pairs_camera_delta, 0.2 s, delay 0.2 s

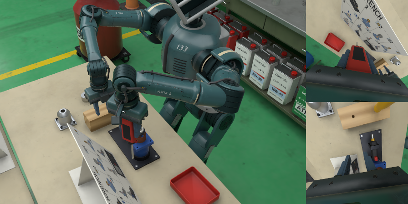R -202 31 1403, 1 73 68, 85 -37 39, 38. L -71 87 1069, 2 72 70, -88 -32 36, 42. Base. Camera 1163, -1 -73 -68

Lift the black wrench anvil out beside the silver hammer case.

R: position x=+82 y=+10 z=-50 rotation rx=-0.2 ry=+0.0 rz=-0.1 | L: position x=+0 y=-1 z=+0 grip=-15 | base forward=+0 left=+0 turn_left=+0.0
